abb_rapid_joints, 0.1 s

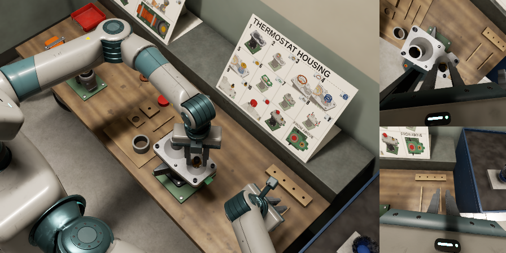R joints 69 72 -91 129 -148 68 82, 581 -406 990, 62 -11 -78, -18 -98 0, 18. L joints 85 -3 -88 95 -95 93 138, 490 -153 1051, 0 0 -100, 65 -76 0, 36. Torso joints 817. Base. Camera 32 -588 2234, 38 38 -84, 71 -70 0
T_ROB_R: MoveAbsJ [69.1,72.2,-91.0,128.9,-148.0,67.7,81.5], vmax, fine, tool0;
T_ROB_R: g_MoveTo 17.6;
T_ROB_L: MoveAbsJ [85.0,-2.6,-87.6,95.0,-95.3,93.1,138.0], vmax, fine, tool0;
T_ROB_L: g_MoveTo 36.1;
Set_torso [817.4];
Set_base [0.0,0.0,0.0];

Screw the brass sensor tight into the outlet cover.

T_ROB_R: MoveAbsJ [69.1,72.2,-91.0,128.9,-148.0,67.6,81.5], vmax, fine, tool0;
T_ROB_L: MoveAbsJ [84.4,-2.7,-86.9,94.8,-95.6,93.9,160.2], vmax, fine, tool0;
Set_base [0.0,-0.2,0.0];
